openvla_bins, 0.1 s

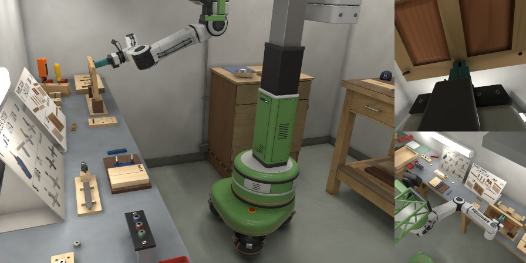R -550 -364 1861, -91 36 -22, 35 37 -86, 6. Base. Camera 622, 4 -92 -38

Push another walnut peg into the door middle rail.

130 128 129 128 128 129 0 128 128 128
